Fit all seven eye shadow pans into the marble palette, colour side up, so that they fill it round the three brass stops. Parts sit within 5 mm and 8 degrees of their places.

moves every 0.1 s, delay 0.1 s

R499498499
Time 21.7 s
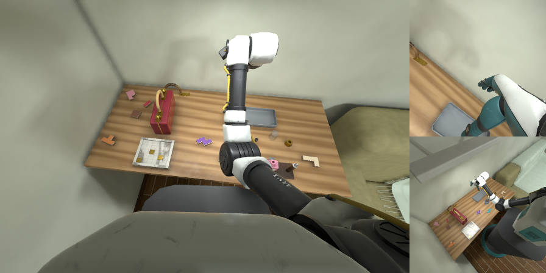C560 R533612381500600500503500600096t515488623i521606624m504606625r487607622l472604602e520604291

R499499499
Re501497498
hold
R499497499e501494497
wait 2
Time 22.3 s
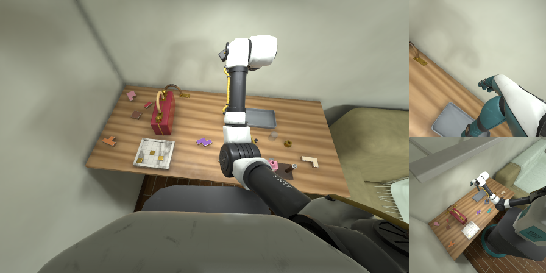C560 R533614381500600500503500600096t515488623i521606624m504606625r487607622l472604602e520605290

hold
hold
hold
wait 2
Ri501500500m501500500r500484501l500495502
Ri502500500r500456492l502471507
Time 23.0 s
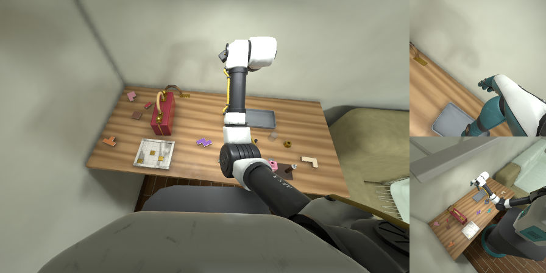C560 R533614381500600500503500600096t515488623i521606624m504606625r487606622l472604602e521605290

Rm502500500r502437465l506442492
Ri502500500r503451448l507441464
Rr502477456l505465455
Rl501491468
Rr500500495l500501486
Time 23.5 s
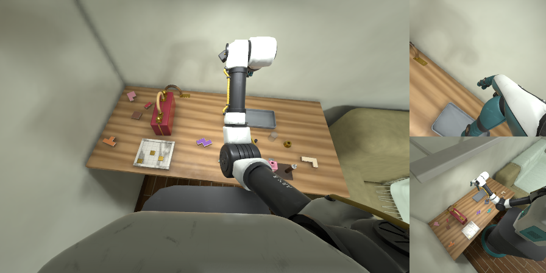C560 R533614381500600500503500600096t515488623i524605624m506606625r490540572l479538569e521605290

Rt500503501i500496501m500496500r500501496l501500494
R506501493500496500500t500511501i500492501m500489500l501500496
R515505486500492500500m500489500
R528511477500486500500t500506500i500495500m500495500r500500499
R537515470500482500500t500501500i500499500m500499500
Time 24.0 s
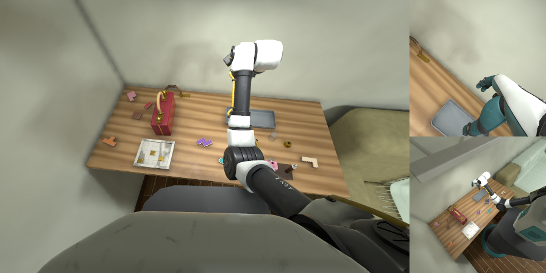C560 R536616378500600500496500600084t515498624i524597625m506596625r490541566l479539560e523607289

R543517465500478500500t500501500i500498500m500499500
R545517463500477500500t500501500
R545517463500477500500
R545518463500477500500
R544518463500477500500
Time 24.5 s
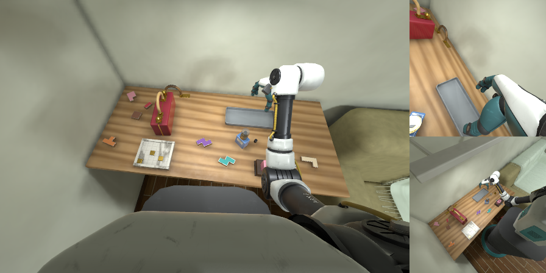C560 R557625362501600500461500592081t515499624i524595625m506595625r490540566l479539560e551617277

R544518463500476501500
R544518463500477501500
R545517463500477501500
R545517463499477501500
R546518464499477500500
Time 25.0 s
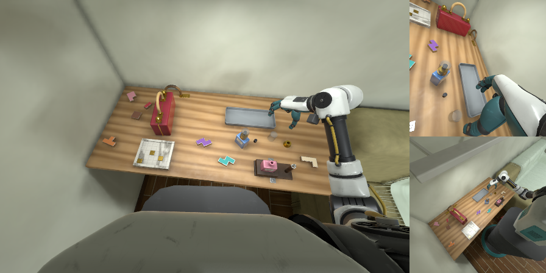C560 R578634345501600500429500570081t515499624i524595625m506595625r490540566l479539560e590610255

R545518464500477500500
R545518465500478500500
R545518464500477501500
R545519465500478501500
R540523467500479500500
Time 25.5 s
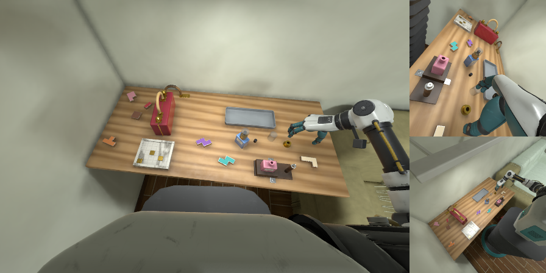C560 R600644328500600500408500539081t515499624i524595625m506595625r490540566l479539560e609591244

R534527472500482500500
R524528479499487500500
R514525488499492499500
R505515495500496499500
R500506498
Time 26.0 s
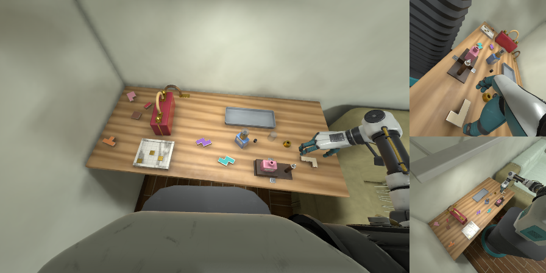C560 R613657317500600500401500517081t515499624i524595625m506595625r490540566l479539560e609592244

hold
hold
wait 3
R499497500
hold
R499497500
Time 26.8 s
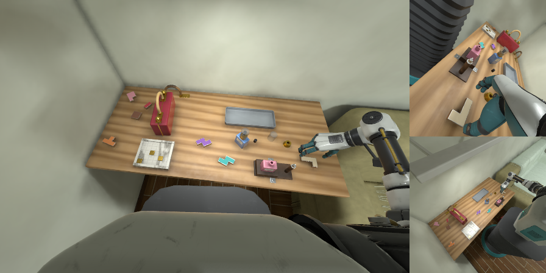C560 R613657317500600501401500516081t515499624i524595625m506595625r490540566l479539560e608593245

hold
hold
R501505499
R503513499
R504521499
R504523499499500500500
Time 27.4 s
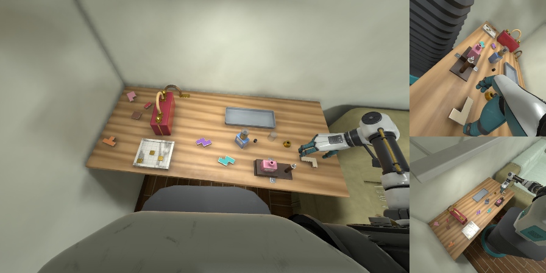C560 R614659317500600501401500516081t515499624i524595625m506595625r490540566l479539560e607594246

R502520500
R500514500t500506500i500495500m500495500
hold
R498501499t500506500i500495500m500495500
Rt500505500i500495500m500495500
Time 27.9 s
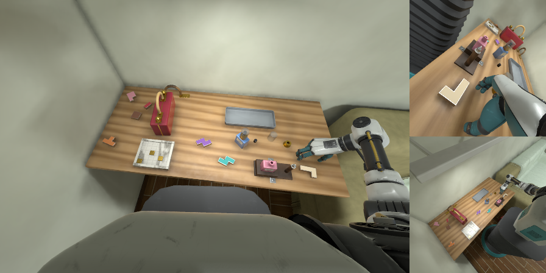C560 R615668317500600500401500516073t515503624i524591625m506591625r490540566l479539560e602599250

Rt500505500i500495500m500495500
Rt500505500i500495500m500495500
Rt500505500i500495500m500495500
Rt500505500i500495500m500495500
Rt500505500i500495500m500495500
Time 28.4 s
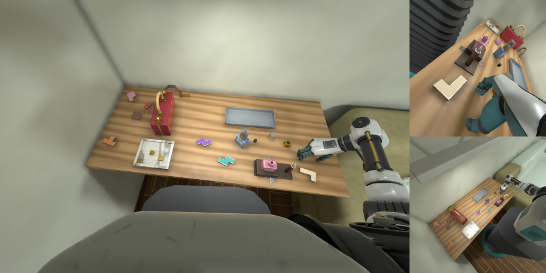C560 R615668317500600500401500516059t515510624i524584625m506584625r490540566l479539560e602599250

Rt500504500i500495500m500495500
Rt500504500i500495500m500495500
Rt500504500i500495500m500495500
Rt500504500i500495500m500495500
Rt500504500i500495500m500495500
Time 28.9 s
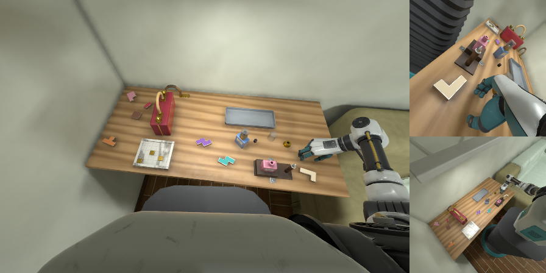C560 R615668317500600500401500516045t515516624i524577625m506577625r490540566l479539560e602599250

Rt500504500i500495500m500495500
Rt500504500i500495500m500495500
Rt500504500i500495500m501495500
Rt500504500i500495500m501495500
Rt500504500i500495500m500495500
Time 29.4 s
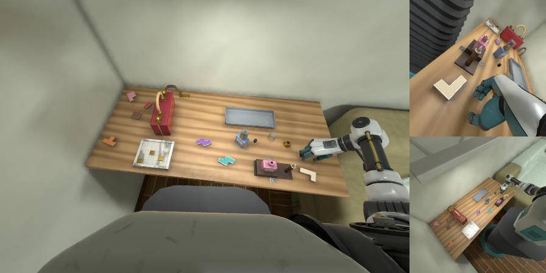C560 R615668317500600500401500516032t515522624i524569625m506569625r490540566l479539560e602599250

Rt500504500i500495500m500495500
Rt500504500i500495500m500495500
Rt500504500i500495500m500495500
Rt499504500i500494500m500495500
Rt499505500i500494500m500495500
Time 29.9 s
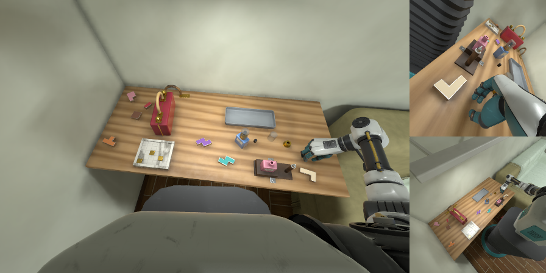C560 R615668317500600500401500516019t516527624i524561626m507561625r490540566l479539560e602599250

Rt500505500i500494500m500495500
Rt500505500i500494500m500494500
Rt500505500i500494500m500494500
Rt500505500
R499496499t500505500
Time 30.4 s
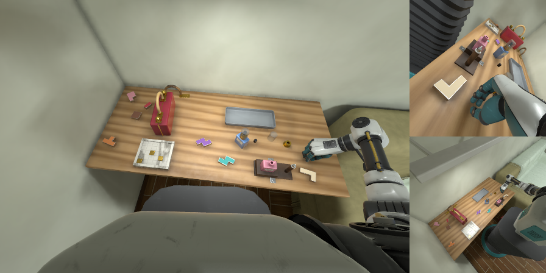C560 R615668317500600500401500516003t515534624i524553626m506553626r490540566l479539560e602599250

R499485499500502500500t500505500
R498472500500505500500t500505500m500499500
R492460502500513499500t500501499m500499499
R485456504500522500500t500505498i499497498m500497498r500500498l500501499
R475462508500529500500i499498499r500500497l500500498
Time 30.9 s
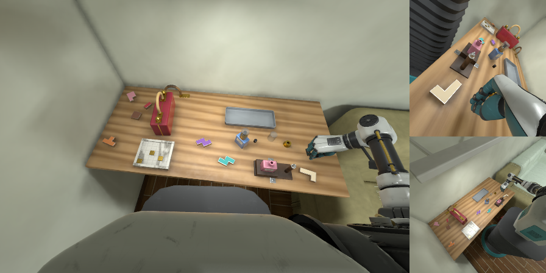C560 R615660317501600500403501523000t515540625i524550626m507551626r490540566l479539560e608594244

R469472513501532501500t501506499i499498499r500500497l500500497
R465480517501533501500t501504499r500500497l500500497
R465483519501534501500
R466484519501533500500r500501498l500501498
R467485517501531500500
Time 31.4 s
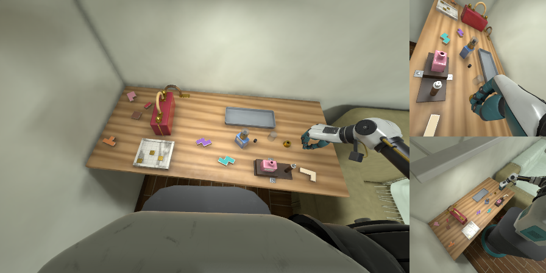C560 R601647323501600499427501568000t515541624i523550625m507550625r490540562l478539556e618575233

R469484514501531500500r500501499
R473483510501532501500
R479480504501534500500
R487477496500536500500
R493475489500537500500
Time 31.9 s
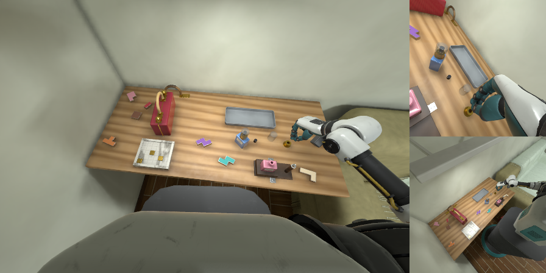C560 R588639329500600500471500596000t515541624i523550625m507550625r490541561l478540555e613586228

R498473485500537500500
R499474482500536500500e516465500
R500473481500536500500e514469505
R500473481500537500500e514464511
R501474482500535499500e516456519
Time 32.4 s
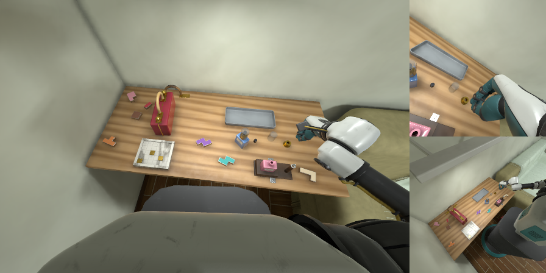C560 R587627322500600500530500595000t515541624i523550625m507550625r490541561l478540555e617576226

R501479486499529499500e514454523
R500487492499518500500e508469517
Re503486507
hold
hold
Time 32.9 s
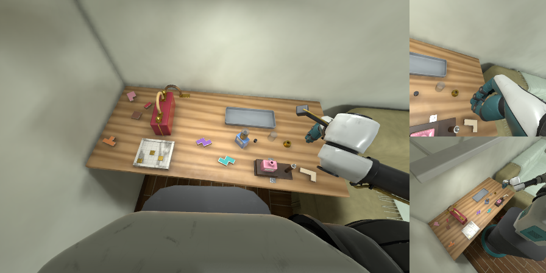C560 R588619316500600501565500576000t515541624i523550625m507550625r490541561l478540555e622560233

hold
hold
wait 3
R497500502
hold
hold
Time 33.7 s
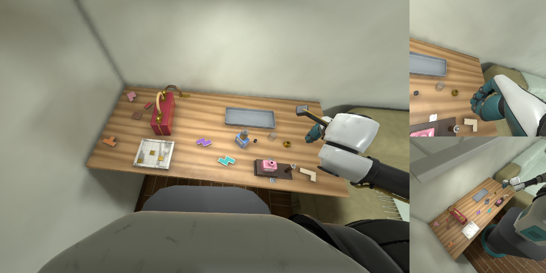C560 R588620316500600500565500576000t515541624i523550625m507550625r490541561l478540555e622559234

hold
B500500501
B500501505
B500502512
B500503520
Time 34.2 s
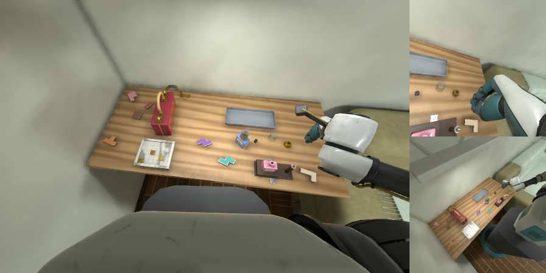C560 R587620316500600500565500576000t515541624i523550625m507550625r490541561l478540555e623557234

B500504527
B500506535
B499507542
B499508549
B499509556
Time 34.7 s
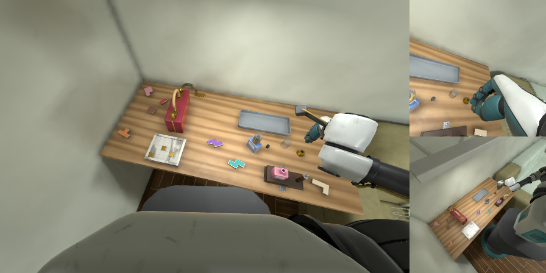C560 R587620316500600500565500576000t515541624i523550625m507550625r490541561l478540555e623557233

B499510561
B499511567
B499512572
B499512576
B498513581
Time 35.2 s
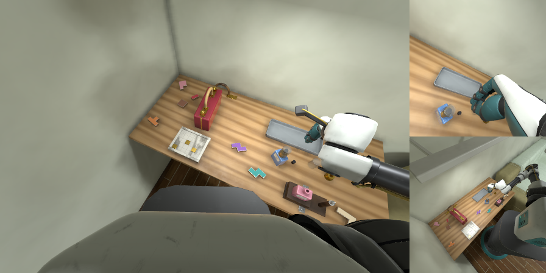C560 R587620316500600500565500576000t515541624i523550625m507550625r490541561l478540555e623557231

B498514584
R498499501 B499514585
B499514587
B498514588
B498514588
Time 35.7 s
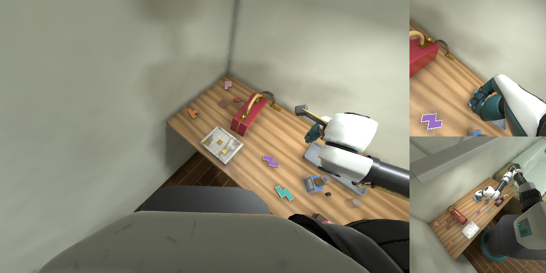C560 R588620316500600500565500576000t515541624i523550625m507550625r490541561l478540555e623557231

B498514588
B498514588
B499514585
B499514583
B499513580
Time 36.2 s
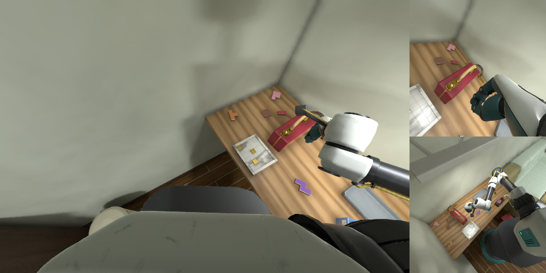C560 R588620316500600500565500576000t515541624i523550625m507550625r490541561l478540555e623557231

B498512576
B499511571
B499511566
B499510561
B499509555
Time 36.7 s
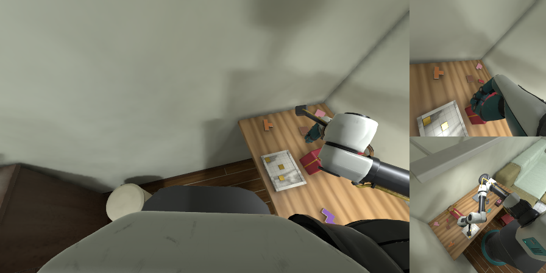C560 R588620316500600500565500576000t515541624i523550625m507550625r490541561l478540555e623557232

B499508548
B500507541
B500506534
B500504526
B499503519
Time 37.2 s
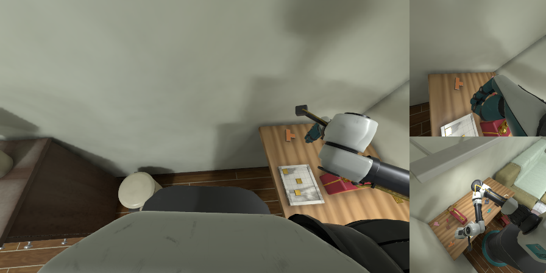C560 R588620316500600500565500576000t515541624i523550625m507550625r490541561l478540555e623557234

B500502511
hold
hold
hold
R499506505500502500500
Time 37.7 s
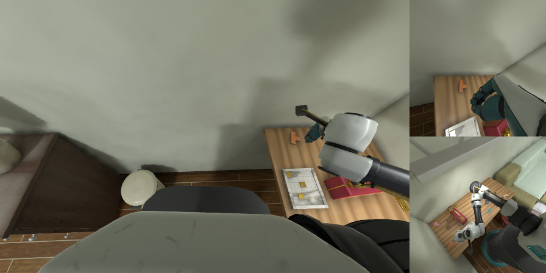C560 R588620316500600500565500576000t515541624i523550625m507550625r490541561l478540555e623557235

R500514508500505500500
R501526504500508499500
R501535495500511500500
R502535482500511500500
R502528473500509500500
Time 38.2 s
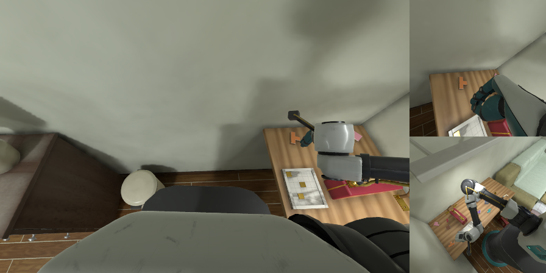C560 R589631315500600500573500568000t515541624i523550625m507550625r490541561l478540555e622539251

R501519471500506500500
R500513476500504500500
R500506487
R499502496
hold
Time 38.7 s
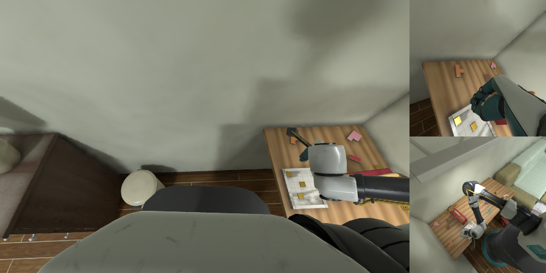C560 R589639306500600501578500562000t515541624i523550625m507550625r490541561l478540555e622545250

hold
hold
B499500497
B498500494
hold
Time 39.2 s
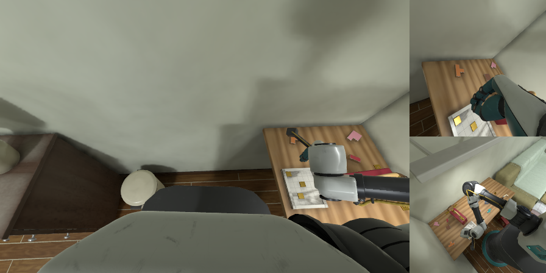C560 R590639305500600500578500562000t515541624i523550625m507550625r490541561l478540555e622545249

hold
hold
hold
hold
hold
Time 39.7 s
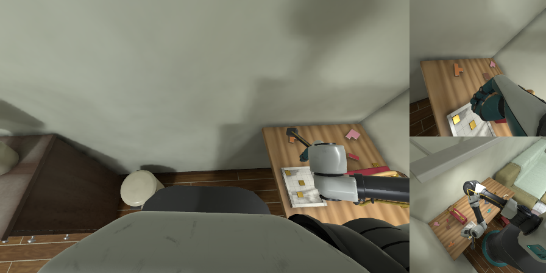C560 R590639305500600500578500562000t515541624i523550625m507550625r490541561l478540555e622545249

R500498500
R502496501500499499500
R504495502500498499500
R506494502500498498500
R507493502499498498500
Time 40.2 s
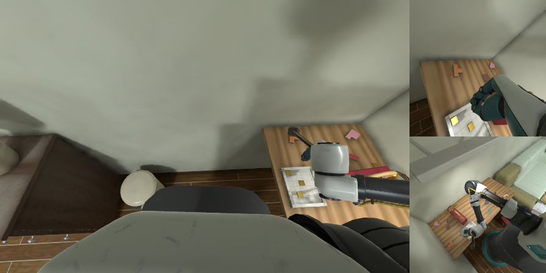C560 R591638306501600500577499564000t515541624i523550625m507550625r490541561l478540555e623546246

R507493502499497498500
R506493502499496499500
R505494502499495499500
R504494502499495499500
R502495503499494499500
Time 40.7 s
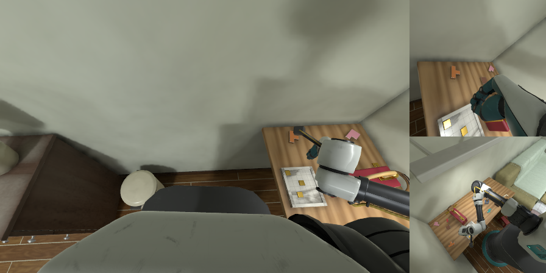C560 R595635307503600498573499568000t515541624i523550625m507550625r490541561l478540555e623557232

R499497504499494499500
R496498505500493500500e483543476
R494498507500492500500e477550477
R490499508500491501500e470560477
R488499508499490501500e473548489
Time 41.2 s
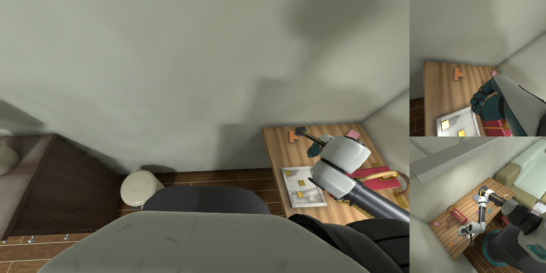C560 R595634308503600498565500576000t515541624i523550625m507550625r490541561l478540555e616577219

R486500509500490501500e472544493
R485500511500490501500
R484500512501491501500
R484499512501491502500
R484498511501492501500
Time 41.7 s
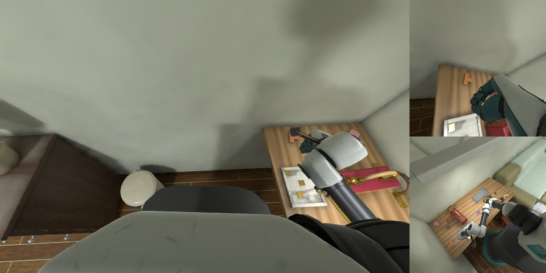C560 R589634313502600498552501586000t515541624i523550625m507550625r490541561l478540555e601599217

R486498510501492501500
R487498508501494501500
R490498506501495501500
R493498505
R496499503
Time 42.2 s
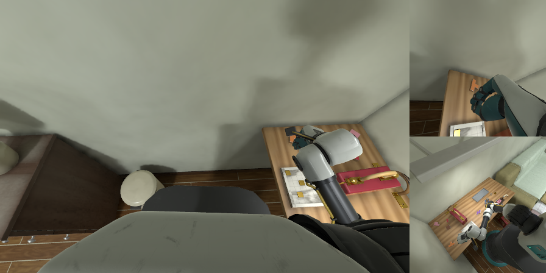C560 R583633316500600500542500591000t515541624i523550625m507550625r490541561l478540555e592609219

hold
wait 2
R498496501e502495499
R498489501e501489499
R498480501e501480500
R498475501e501475499
